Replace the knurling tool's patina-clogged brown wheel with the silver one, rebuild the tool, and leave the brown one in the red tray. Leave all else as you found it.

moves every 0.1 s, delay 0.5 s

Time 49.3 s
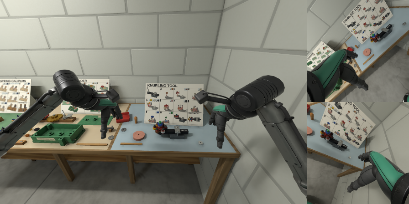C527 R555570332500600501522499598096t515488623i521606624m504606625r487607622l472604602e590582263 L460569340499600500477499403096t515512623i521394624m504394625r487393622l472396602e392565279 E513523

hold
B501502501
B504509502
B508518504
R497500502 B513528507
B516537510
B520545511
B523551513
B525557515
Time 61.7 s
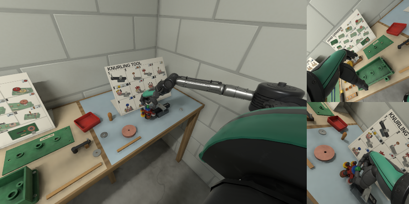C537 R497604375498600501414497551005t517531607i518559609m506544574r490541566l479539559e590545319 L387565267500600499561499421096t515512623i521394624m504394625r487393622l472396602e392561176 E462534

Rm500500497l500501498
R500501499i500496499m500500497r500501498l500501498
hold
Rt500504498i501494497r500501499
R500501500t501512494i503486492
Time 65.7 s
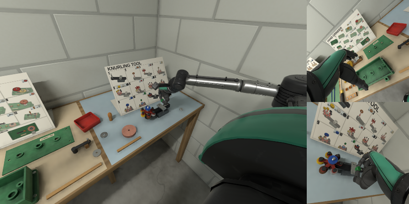C537 R518598382499600504470496595003t517533606i518558608m506545562r489543556l478542551e598536312 L387565267500600499561499421096t515512623i521394624m504394625r487393622l472396602e392561176 E462534

R515504505500519499500
R514508505500519500500
R514516505500515500500
R515526505500511499500
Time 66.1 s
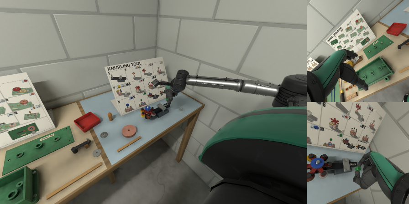C537 R526598385500600503497497600003t517533606i518558608m506545563r489543556l478542551e598536312 L387565267500600499561499421096t515512623i521394624m504394625r487393622l472396602e392561176 E462534

R511540503500506499500
R505549501
R501546500
R500536500
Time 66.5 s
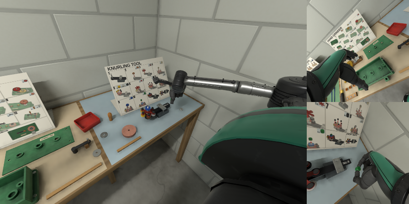C537 R533601387500600503527497596003t517533607i518558608m506545563r489543556l478542551e596539314 L387565267500600499561499421096t515512623i521394624m504394625r487393622l472396602e392561176 E462534

R500524500e495506503
R500515499t500503499i501495498
R500506500t500501499i500498499
Rt500499500i500501500
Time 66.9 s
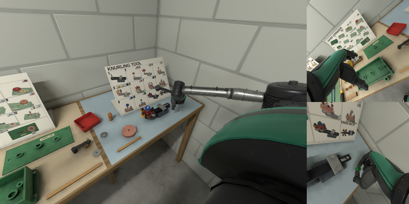C537 R537615388501600503535497594003t517533607i518558608m506545563r489543556l478542551e594543315 L387565267500600499561500421096t515512623i521394624m504394625r487393622l472396602e391561176 E462534

Rt500498500
Rt500498500i500501499
Rt500497500i500502499
Rt500494500i499507500m500500502r500499501l500499501
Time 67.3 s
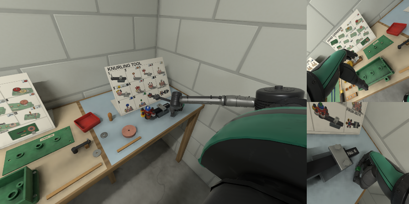C537 R537627389501600503534497594004t517533607i518558608m506545563r489543556l478542551e592547317 L387565267500600499561499421096t515512623i521394624m504394625r487393622l472396602e392561176 E462534

Rt500493501i499509500m500499505r500499502l501498504
Rt500497500i499506500m500498507r500498506l500499503
Rm500499507r500499504l501498505
Rm500500506r501497504l500499503
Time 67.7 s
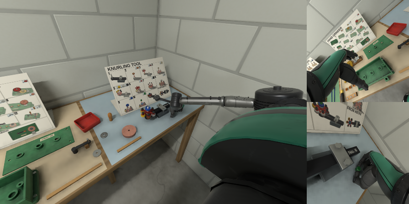C537 R537628389501600503534497594007t517531607i518560608m506545563r489543556l478542551e592548317 L387565267500600499561499421096t515512623i521394624m504394625r487393622l472396602e392561176 E462534

Rr501498503l500500503
Rr500499503l500500502
Rm500500501
Rr500501503l501499502
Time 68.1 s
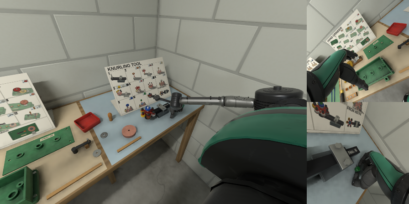C537 R537628389501600503534497594016t517525607i517568608m506543569r490541560l478541554e592548317 L387565267500600499561499421096t515512623i521394624m504394625r487393622l472396602e392561176 E462534

R500498500r500501501
R500486500r500501501
R499471500
R498457500
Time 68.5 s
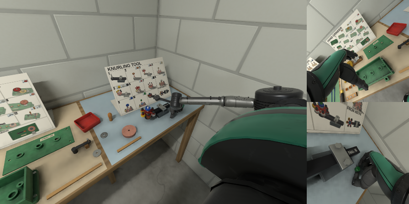C537 R537628389501600503534497594016t517525607i517568608m506543574r490539564l478540558e592548317 L387565267500600499561499421096t515512623i521394624m504394625r487393622l472396602e392561176 E462534

R496451499500499500500i500499500
R492460498500494500500t500503499i501497499m500500499l500500499
R489475498500489501500t500501500i500499500m500500501l501500500
R489488499499485501500t500501500l500500501
R490493500500482500500m500500501l500500501
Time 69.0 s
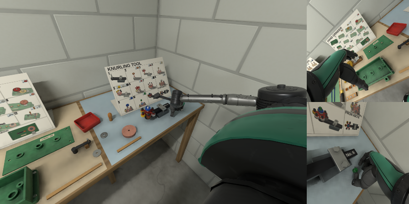C537 R536620388501600503534496594016t517525607i517569608m506543574r490540566l479539559e594544316 L387565267500600499561499421096t515512623i521394624m504394625r487393622l472396602e392561176 E462534

R491496499500481500500
R490497498500481501500
R489498498500481501500
R488499499501480501500
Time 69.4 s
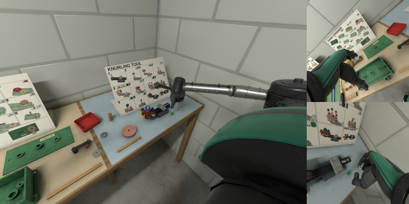C537 R533606388500600504525496597013t517527606i517567608m506543574r490540566l479539559e596539314 L387565267500600499561499421096t515512623i521394624m504394625r487393622l472396602e392561176 E462534

R487500499501480501500
R488500498500481501500
R488499498500481501500
R487499498501481501500
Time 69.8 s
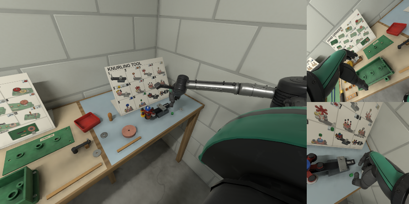C537 R529604387499600504498496600013t517527607i517567608m506543575r490540566l479539560e598537312 L387565267500600499561499421096t515512623i521394624m504394625r487393622l472396602e392561176 E462534

R487499499501481501500
R487500498500481500500
R487500499500481500500
R486500498500481501500
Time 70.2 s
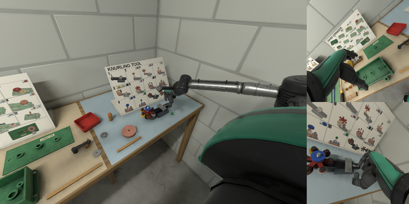C537 R524604387498600504471496595013t517527607i517567608m506543575r490540566l479539560e599536312 L387565267500600499561499421096t515512623i521394624m504394625r487393622l472396602e392561176 E462534

R486499498500481501500
R487499498500481501500
R487500499501481501500
R487500498501481500500
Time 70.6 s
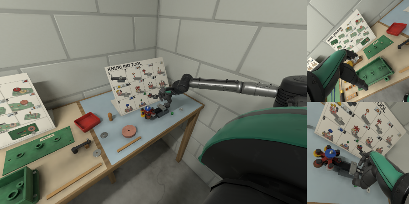C537 R518604386497600504446495584013t517527607i517567608m506543575r490540566l479539560e598537313 L387565267500600499561499421096t515512623i521394624m504394625r487393622l472396602e392561176 E462534

R487500498500480500500
R487500498500480500500
R487500498500481501500
R487499498501481501500
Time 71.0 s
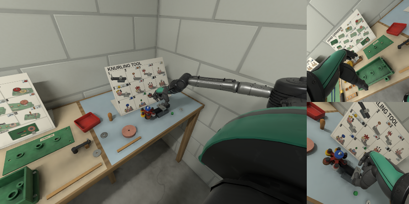C537 R513604385495600503428494569013t517527607i517567608m506543575r490540566l479539560e596539314 L387565267500600499561499421096t515512623i521394624m504394625r487393622l472396602e392561176 E462534

R487499499501480501500
R487500498500480501500e484510510
R487500498500481501500
R487499499501481500500
